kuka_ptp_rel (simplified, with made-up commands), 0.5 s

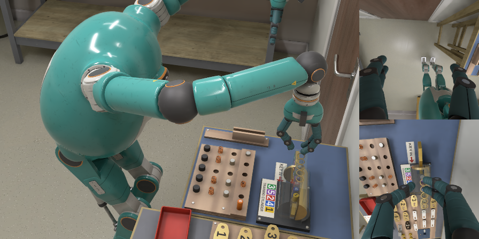R joints 132 67 -95 70 111 -95 31, 596 -278 160, 5 -1 -100, 100 -1 5, 15, tips 0 -17 146, 12 15 147, -12 15 147. L joints 129 72 -75 91 -67 106 -38, 495 223 203, 0 0 -100, 0 -100 0, 126, tips 0 75 145, 12 -74 147, -12 -74 147. Torso joints 415. Base. Camera 492 -1180 974, -17 74 -65, 98 22 0

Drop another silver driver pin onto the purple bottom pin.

R: PTP_REL {A1 1.66, A2 5.22, A3 1.45, A4 12.60, A5 1.00, A6 -0.38, A7 -11.96}
R: GRIP(14.5)
L: PTP_REL {A1 0.21, A2 0.05, A3 0.08, A4 -0.05, A5 0.04, A6 0.16, A7 0.01}
SET_torso({t1 -0.9})
